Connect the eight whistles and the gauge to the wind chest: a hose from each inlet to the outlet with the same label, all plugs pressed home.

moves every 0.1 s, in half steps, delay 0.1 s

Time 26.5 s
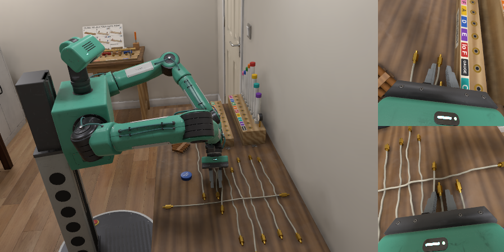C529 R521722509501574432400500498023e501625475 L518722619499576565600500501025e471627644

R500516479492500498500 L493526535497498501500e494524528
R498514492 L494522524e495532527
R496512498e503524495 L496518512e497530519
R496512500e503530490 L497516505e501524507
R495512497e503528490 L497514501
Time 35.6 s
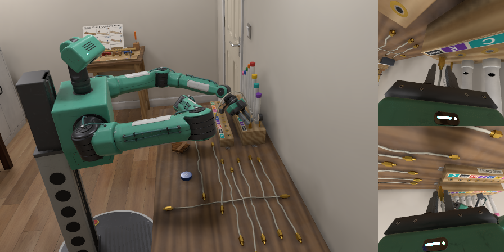C529 R524692588564572526460503592015e503630485 L571703610558562448567500574024e455656677

L499496497500500500483
hold
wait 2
L498498499
L498504499
L498510499502500501500e504502493
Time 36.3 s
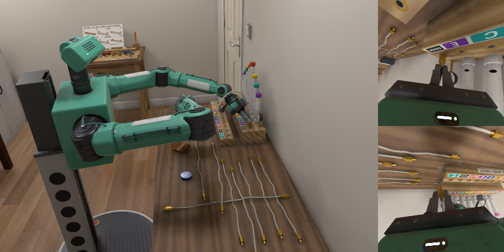C529 R524692588564572526460502592015e503630485 L572702610558562448567500574008e455656676

L498518499e507504490
L498528499504500502500
L498536499504500505500
L497544501
L497546501
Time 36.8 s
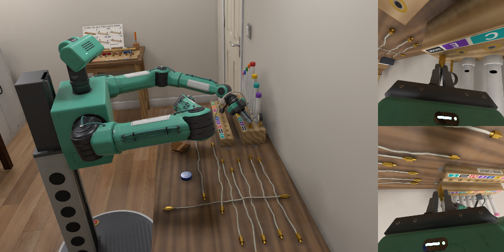C529 R524692588564572526460503592015e504630485 L572702610559562448567499574008e456656676

L497552501505500507500
L497552501
hold
hold
L497530501502500505500
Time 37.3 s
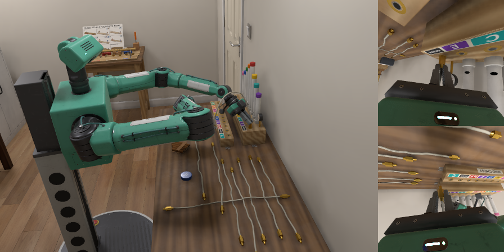C529 R524692588564572526460502592015e504630485 L572703610559562448567499574008e456657675

L497514501501500503500
L497506501501500503500
L497502501503500504518
hold
L496502498
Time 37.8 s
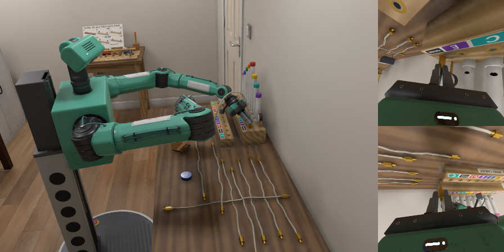C529 R524693588564572526460502592015e503630485 L572703610559561447567500574019e455657676

L496494498
L493494501
L482492513506500506500
L471488530514498512500e496462512
L464476560520486509500e479436532
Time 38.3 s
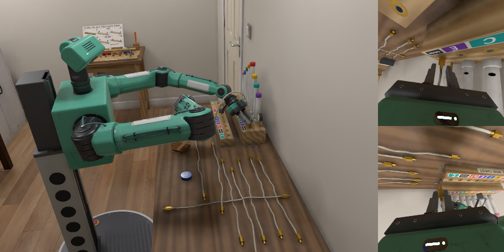C529 R524692588564572526460502592015e503629485 L571703611557564449567500574026e455655677

L460470592525474500500e462422546
L456466613530468491500e447424553
L449462613533468488500
L427466595534476491500
L409466574533486493500
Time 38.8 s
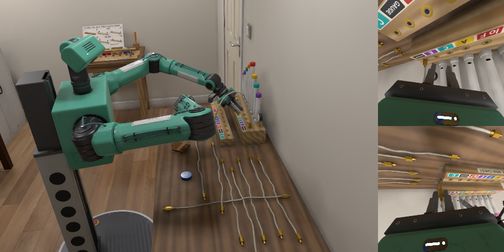C529 R524692589564572526460503592015e503630485 L560696634566572477550481584026e443636689

L393468557532496495500
R500500504 L385468546532500499500e418472547
R504506527 L386472539531502501500e422476540
R511514556 L394472534530502500500e425484535
R521522588501502498500 L417480528522502501500e441494525
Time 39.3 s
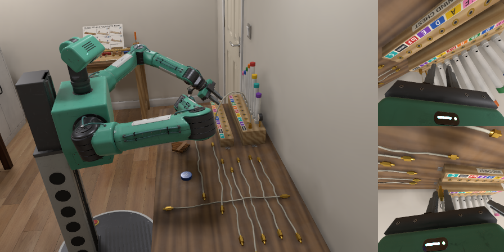C529 R525693591564572526460502592015e504630488 L534687649570571502544455578026e422628702

R527528607 L442486519515500501500e459496517
R530532602502500501500 L470492509508500502500
R535534580 L488498501
R540534553
R543534534e494526537
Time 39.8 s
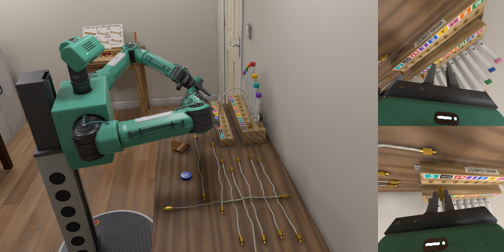C529 R532701615564573525461502592015e503638510 L521684654570571510544446572026e411627707

R542530520
R535526514
R521516507
hold
hold
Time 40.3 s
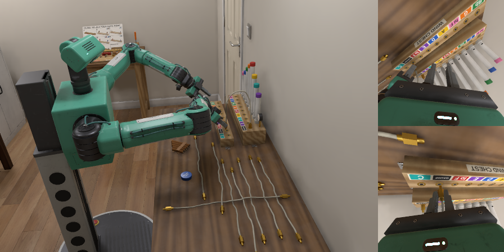C529 R542708621564573526461502592015e502643517 L521684654570571510545446571026e411627707

hold
hold
R499498497
hold
hold
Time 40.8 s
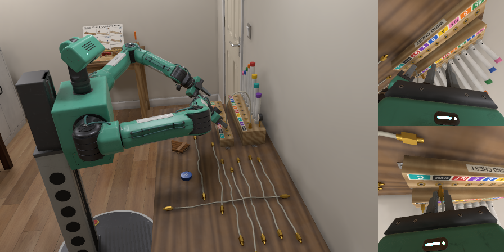C529 R542708621564572526461502592015e502643517 L521684654570571510545446571026e411627707

R504498497501500498500
R509500496502500496500
R509502496
hold
R498502499
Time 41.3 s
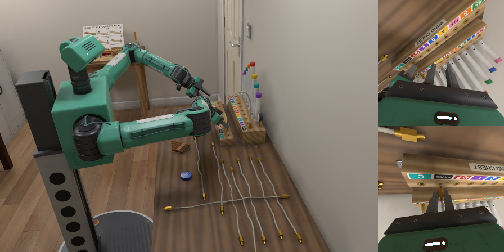C529 R543709621565571526461502592015e502644516 L521684654570571510545446571026e411627707

R496506498
R496508498
R499506497
R498508499499500502500
R499510497
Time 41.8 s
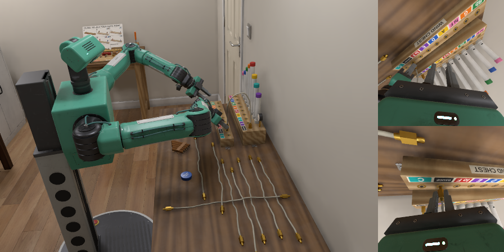C529 R543711621565571526461502592015e502645517 L521684654570571510545446571026e411627707

R499510497
R499508497
L499498497
hold
hold
R499516497498500504500
